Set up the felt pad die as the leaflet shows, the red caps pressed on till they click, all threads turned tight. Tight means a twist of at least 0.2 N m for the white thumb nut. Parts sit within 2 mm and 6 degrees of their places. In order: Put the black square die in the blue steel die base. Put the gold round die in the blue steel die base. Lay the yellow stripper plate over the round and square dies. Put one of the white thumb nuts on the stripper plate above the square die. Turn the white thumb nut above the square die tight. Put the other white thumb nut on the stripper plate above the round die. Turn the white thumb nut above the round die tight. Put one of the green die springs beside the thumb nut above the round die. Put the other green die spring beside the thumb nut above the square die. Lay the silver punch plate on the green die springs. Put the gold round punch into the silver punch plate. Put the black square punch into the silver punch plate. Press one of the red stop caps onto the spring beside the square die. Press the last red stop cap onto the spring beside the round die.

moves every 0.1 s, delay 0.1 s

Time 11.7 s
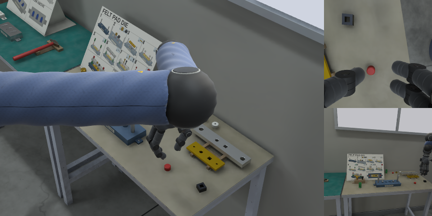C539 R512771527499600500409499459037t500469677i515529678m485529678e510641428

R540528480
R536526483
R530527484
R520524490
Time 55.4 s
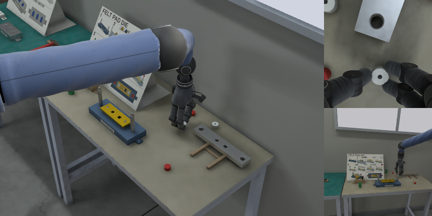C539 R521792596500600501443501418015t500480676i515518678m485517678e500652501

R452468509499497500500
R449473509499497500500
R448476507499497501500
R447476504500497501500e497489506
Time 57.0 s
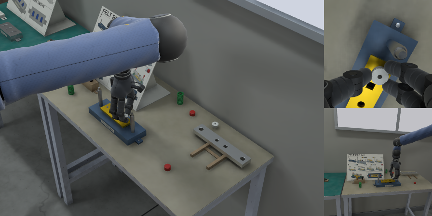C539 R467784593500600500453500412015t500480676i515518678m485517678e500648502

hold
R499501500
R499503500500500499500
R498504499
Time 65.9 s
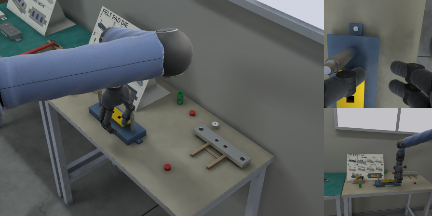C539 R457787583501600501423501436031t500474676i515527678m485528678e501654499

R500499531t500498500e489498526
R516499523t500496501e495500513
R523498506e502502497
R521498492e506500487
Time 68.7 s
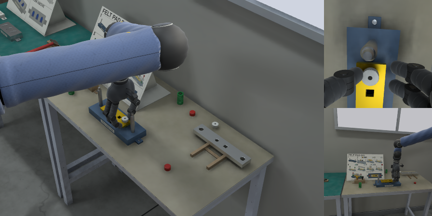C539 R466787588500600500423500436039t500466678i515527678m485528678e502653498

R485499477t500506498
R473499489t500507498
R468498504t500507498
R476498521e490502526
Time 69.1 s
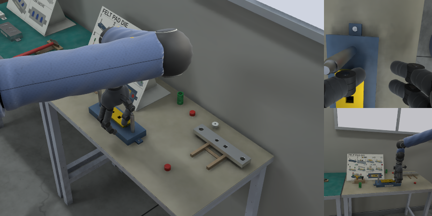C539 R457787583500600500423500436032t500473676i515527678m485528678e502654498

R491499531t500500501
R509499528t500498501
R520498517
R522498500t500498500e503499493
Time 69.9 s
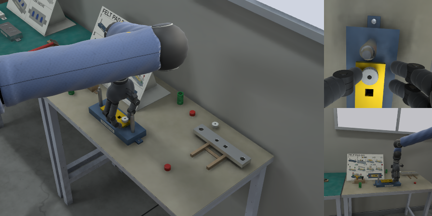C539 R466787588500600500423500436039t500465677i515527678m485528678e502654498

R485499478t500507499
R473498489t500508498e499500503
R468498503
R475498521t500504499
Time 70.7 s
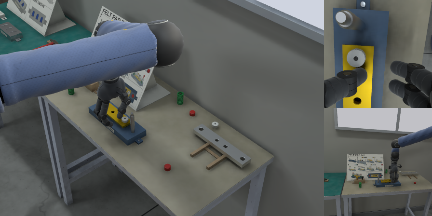C539 R459787594500600499423500436033t500472676i515527678m485528678e498654505

R518497489e507499486
R512497480e509499481
R506499475e510499479
R495499471500500500500t500505499e508499480
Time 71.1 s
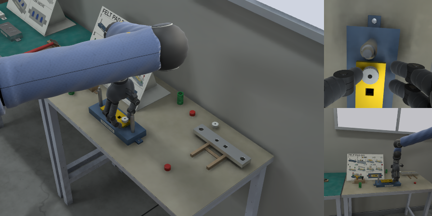C539 R465787588500600500423500436040t500465678i515527678m485528678e501653498

R484499473t500508498
R472498487t500509498
R468499504t500507498
R478499524t500501500
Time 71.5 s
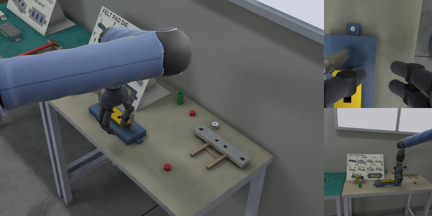C539 R457787583500600500423500436031t500473676i515527678m485528678e502654497

R494499535t500498501
R511499531
R521498519e497500508
R522498501t500499500e503499494
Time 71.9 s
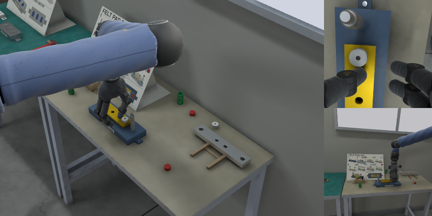C539 R460787594500600499423499436033t500472677i515527678m485528678e498654505

R516497487e507498485
R510498477
R506499473
R495499472t500505499
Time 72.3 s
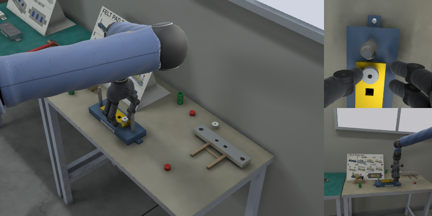C539 R465787588500600500423500436040t500465678i515527678m485528678e502653498

R484499474t500508498
R472499486t500510498
R466499503
R477499523t500501500e489502529
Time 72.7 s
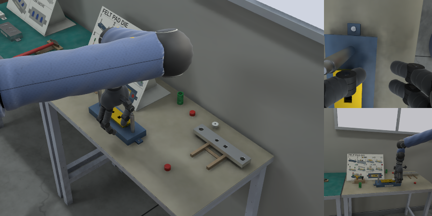C539 R456787583500600500423500436032t500473676i515527678m485528678e502654497

R494499535t500498500e487500531
R512498532
R522498520
R522499500
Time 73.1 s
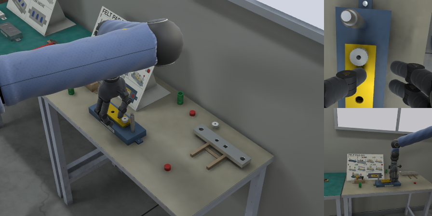C539 R460787595500600499423499436033t500471676i515527678m485528678e498654506

R516498486
R510498477
R506499474t500502500
R495499471e508499481
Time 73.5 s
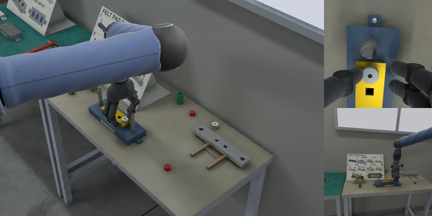C539 R465787588500600500423500436041t500464678i515527678m485528678e502654498

R484499473t500509499
R472498487t500510498
R468499505t500507499
R478499524t500501500
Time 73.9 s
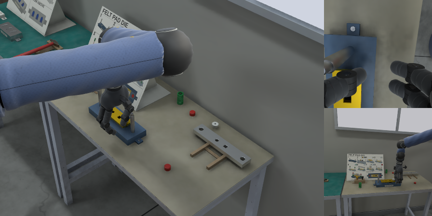C539 R456787583500600500423500436031t500473676i515527678m485528678e502654497

R494500534t500498500
R511499531e491499521
R521498520t500498500
R522497502
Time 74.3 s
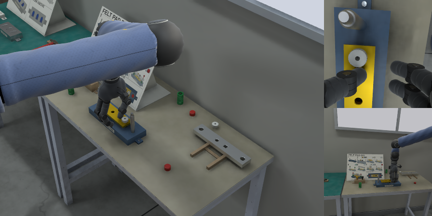C539 R460787595500600499423499436033t500472676i515527678m485528678e498653506

R517498488501499500500
R514498491501492500500
R513499500500485500500
R508500504500481499500
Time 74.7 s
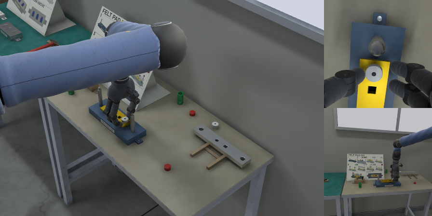C539 R466787593499600500431500428034t500470677i515527678m485528678e500653502

R502499503500480499500
R499498500500481500500
R498497499500482500500e499494503
R499498499500489500500
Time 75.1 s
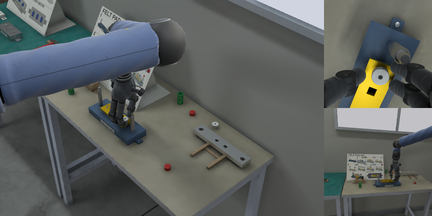C539 R467787593500600500453500412034t500471676i515527678m485528678e499651503

hold
R499499499500499500500
hold
hold
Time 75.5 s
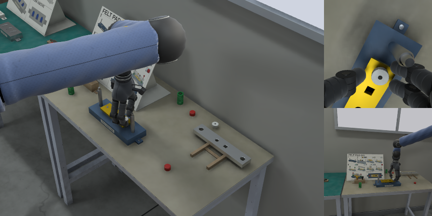C539 R467787593500600500457500410034t500471676i515527678m485528678e499650503

R498499500500502499500t500504500i500496500m500496500
R498498500500503499500t500505500i500495500
R498498500500503500500i500495500m500495500
R499498500500502500500t500505500i500495500m500495500
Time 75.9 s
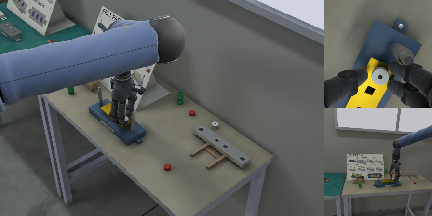C539 R467787594500600500454500411026t500475676i515523678m485524678e499650503

R499499500500503500500t500505500i500495500m500495500
R499499500500504500500t500505500i500495500m500495500
R499498499500508500500t500505500i500495500m500495500
R499498500501514499500t500505500i500501500m500501500
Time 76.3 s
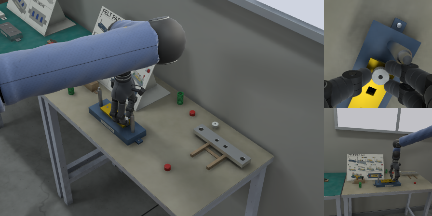C539 R467787593500600500448500414016t500480677i515519678m485520678e499651503

R499498500501517499500t500504499i500497499m500497499
R499499500500517500500t500511495i500491496m500490496
R498499499500517500500t500518491i500484493m500482493
R498498500500517500500t500519491i500484494m500481493
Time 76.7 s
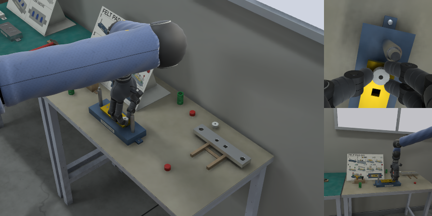C539 R468787593500600500429500429014t500482676i515517677m485520678e500653502

R498498500500517500500e500504501
R498497500500518500500i500486495
R498497501500518499500i500487495
R498498501500518499500
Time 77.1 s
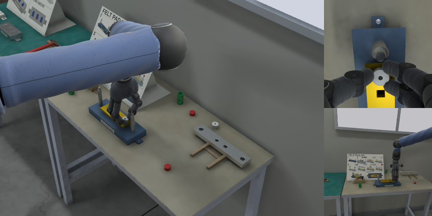C539 R468787593500600500414500449012t500483676i515515677m485520678e500655501

R497497501500517500500
R498497501501517500500
R498497501501517500500
R498497501500517500500
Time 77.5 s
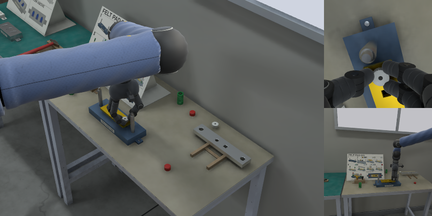C539 R468787593500600500404500472011t500483676i515515677m485519678e501657500

R498497502500513500500e499501502
R498497502500509499500
R497497502501507499500
R498497502501506500500
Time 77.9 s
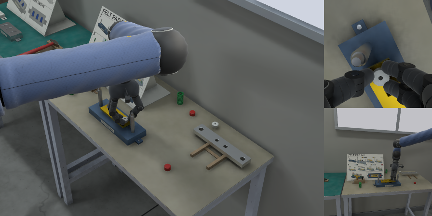C539 R468787592501600499401500486011t500483676i515514677m485519678e500657501

R498497502501506500500
R498497502500506500500
R498497502500506500500
R498497502500507500500i500490496m500483493
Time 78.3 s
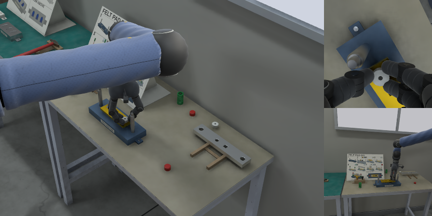C539 R468787592500600499400500494011t500483676i515514677m485519678e500658500

R498497502501507499500
R498497502501506499500
R498497502500506500500
R498497503500506500500
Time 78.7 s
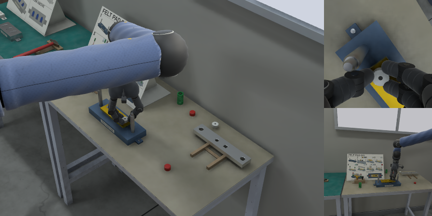C539 R468787592500600499400500502011t500483676i515514677m485519678e501658500

R498497503501507500500
R498497502501507500500
R498497502500506500500
R498497502500506500500
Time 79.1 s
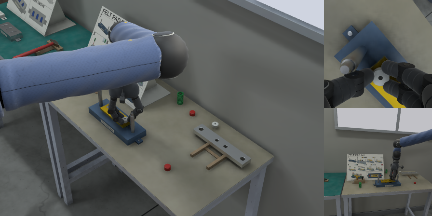C539 R468787592500600499401500511011t500483676i515514677m485519678e501659500

R498497503501507500500
R498497502501506499500
R498497502501504499500
R499498500500499500500
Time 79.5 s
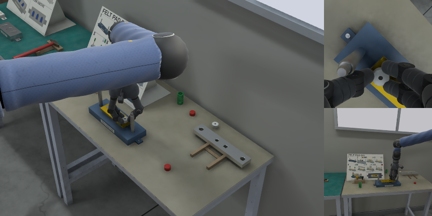C539 R468787592501600500402501517011t500483676i515514677m485519678e501660499

hold
hold
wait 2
Rt500511495i500494498m500489496
Rt500502500i500499500m500498500
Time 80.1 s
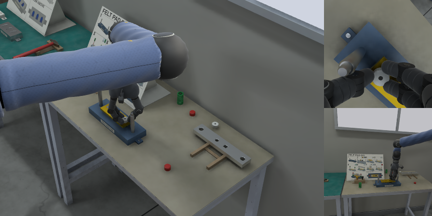C539 R468787592500600499401500515011t500483676i515514677m485519678e501660499

R499497500t500499500i500501500m500501500
R499494500t500498500i500503500m500502500
R500484501t500497499i500504499m500503499
R504473502500502500500t500494500i500508500m500505500
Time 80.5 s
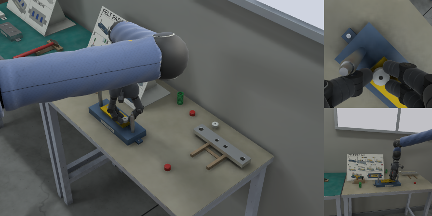C539 R468785592500600500401500516017t500480676i515517677m485522678e501658499

R520470503501504500500t500492501i500509501m500506500
R536474505501506499500m500504500
R548483504501508499500t500496500e505492491
R551490504501508499500t500498500i500502500e503494492
